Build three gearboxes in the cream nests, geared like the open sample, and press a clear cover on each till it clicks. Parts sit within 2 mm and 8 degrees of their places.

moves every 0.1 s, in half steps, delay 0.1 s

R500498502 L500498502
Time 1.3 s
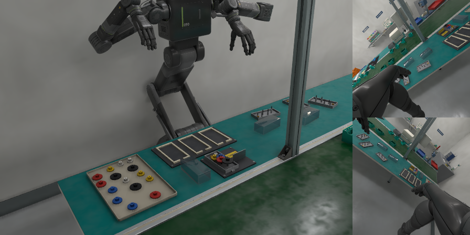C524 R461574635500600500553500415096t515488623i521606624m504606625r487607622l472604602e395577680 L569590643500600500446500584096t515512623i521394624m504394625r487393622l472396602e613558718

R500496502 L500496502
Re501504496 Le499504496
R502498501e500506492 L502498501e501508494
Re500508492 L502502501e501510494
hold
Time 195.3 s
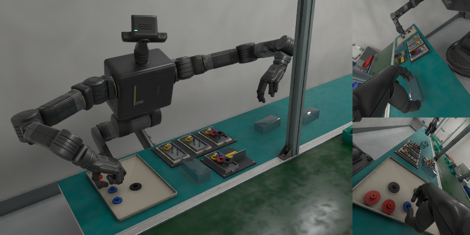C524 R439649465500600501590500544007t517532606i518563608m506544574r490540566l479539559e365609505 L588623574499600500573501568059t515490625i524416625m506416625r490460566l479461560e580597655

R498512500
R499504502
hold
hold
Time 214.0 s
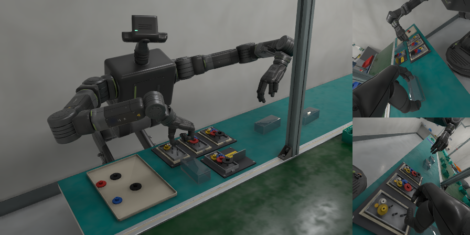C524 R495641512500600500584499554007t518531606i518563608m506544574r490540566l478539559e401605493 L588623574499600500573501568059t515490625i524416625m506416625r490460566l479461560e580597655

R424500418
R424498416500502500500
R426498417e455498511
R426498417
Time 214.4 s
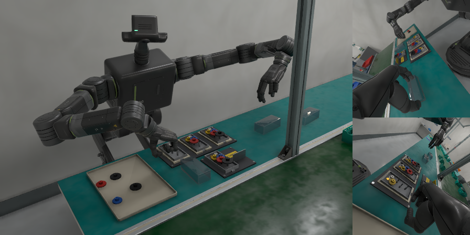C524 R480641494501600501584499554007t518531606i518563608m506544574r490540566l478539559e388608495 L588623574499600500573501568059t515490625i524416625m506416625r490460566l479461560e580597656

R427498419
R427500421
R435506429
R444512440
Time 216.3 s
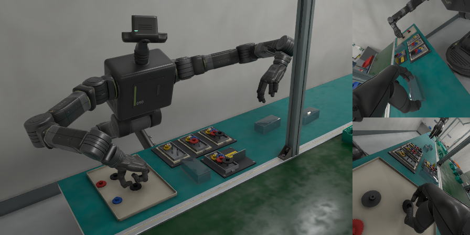C524 R458651468500600500584500554007t518531606i518563608m506544574r490540566l478539559e379611498 L588623574499600500573501568059t515490625i524416625m506416625r490460566l479461560e580597655

R499504502
R499500502
hold
Rt500503500i500497500
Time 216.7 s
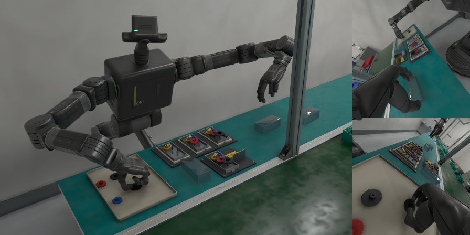C524 R458653468500600500584500554007t518531606i518563608m506544574r490540566l478539559e379611498 L588623574499600500573501568059t515490625i524416625m506416625r490460566l479461560e580597655

Rt500505500i501495500
hold
Ri501495500
Rt500497500i500495500
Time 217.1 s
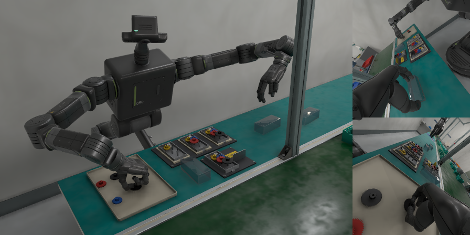C524 R458653468500600500584500554001t518535606i519558608m506544574r490540566l478539559e379612498 L588623574499600500573501568059t515490625i524416625m506416625r490460566l479461560e580597655

Rt500499499i500499499
Rt500502498i500498498m500500497r500501498l501500498
Rt500505498i500498498r500500497
Rt500506498i500496498m500500497l501501497
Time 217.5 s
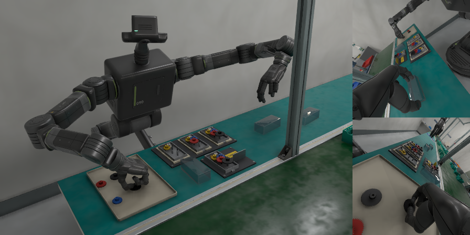C524 R458653468500600500584500554001t518534606i519557607m506544573r490540565l479539558e379612498 L588623574499600500573501568059t515490625i524416625m506416625r490460566l479461560e580597655

R499492502i501496499m500500497r500500497
R500484502m500500497r500500497l500500498
R506466509i501495498m500500497l500500498
R517452520m500500497r500500497l500500498
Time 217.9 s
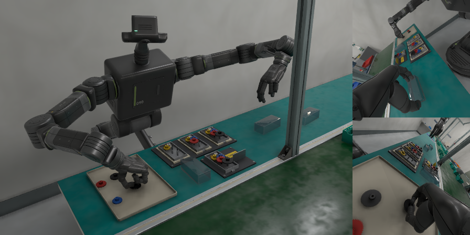C524 R458651468500600500584500554000t517535606i519556608m506544569r490540561l479540555e379611498 L588623574499600500573501568059t515490625i524416625m506416625r490460566l479461560e580597655

R536446538500498500500m500500497l500501498e517478494
R555454555500496500500e525478492
R568470568500496500500m500500497r500501498l500501498
R572488573500496500500
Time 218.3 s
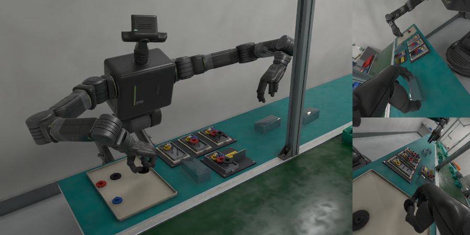C524 R467641477500600500583500555000t517535606i519556608m507544566r490540559l479541553e382607497 L588623574499600500573501568059t515490625i524416625m506416625r490460566l479461560e580597656

R572496573500496500500
R572496573m500501498r499501499l500501499
R572496575500496500500e550494488
R572498575e555492489
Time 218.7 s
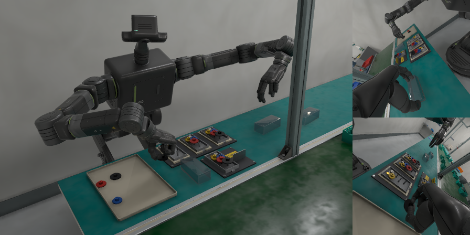C524 R483640493499600500582501557000t517535606i519556608m507544563r490541557l478542552e390607495 L588623574499600500573501568059t515490625i524416625m506416625r490460566l479461560e580597656

R572498573501496498500r500501499e560494491
R572498573501496498500
R572498575500496498500
R572500573500496500500
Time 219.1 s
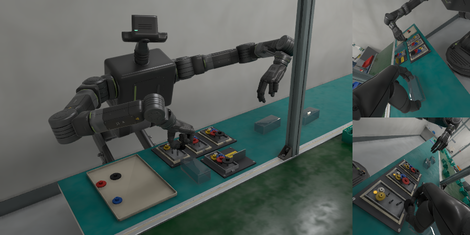C524 R498640508499600500580501560000t517535606i519556608m507545563r490542556l478542551e402605493 L588623574499600500573501568059t515490625i524416625m506416625r490460566l479461560e580597656

R569498570e575492502
R563498565500498500500e569490506
R544498547500498498500e548494505
R525500527
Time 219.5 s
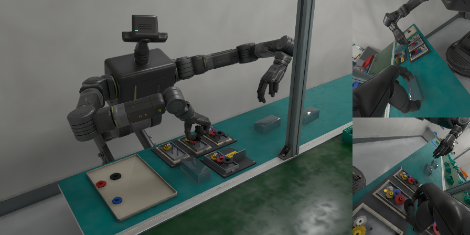C524 R512641523499600500579501561000t517535606i519556608m507545563r490542556l478542551e418604494 L588623574499600500573501568059t515490625i524416625m506416625r490460566l479461560e580597656

R509502510
hold
hold
hold
R496500501
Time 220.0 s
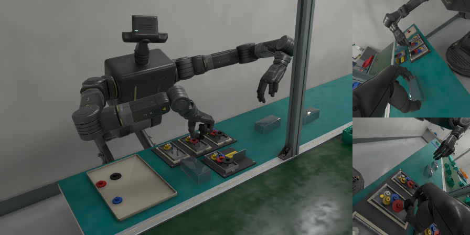C524 R514641525500600500579500562000t517535606i519556608m507545563r490542556l478542551e422604494 L588623574499600500573501568059t515490625i524416625m506416625r490460566l479461560e580597655

R496502501
hold
R498500500
hold
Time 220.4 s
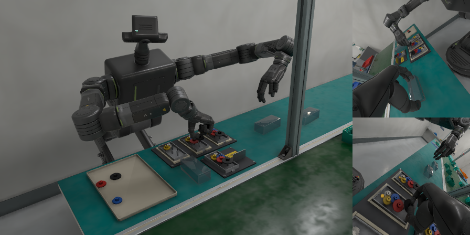C524 R514642525500600500579500562000t517535606i519556608m507545563r490542556l478542551e421604494 L588623574499600500573501568059t515490625i524416625m506416625r490460566l479461560e580597655

hold
R498504500
R498512499
R496518499
R496516501t501503499i501496498
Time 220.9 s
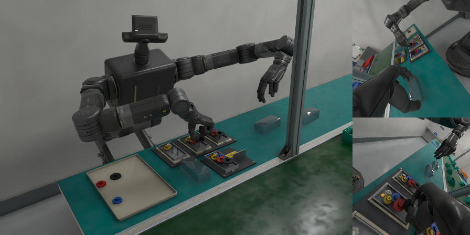C524 R514644525500600500579500562000t517535606i519556608m507545563r490542556l478542551e421605494 L588623574499600500573501568059t515490625i524416625m506416625r490460566l479461560e580597656

R496510501t500501500i500499500
Rt500499500i500501500
R498498500t500499500i500502500
Rt500498500i500502500
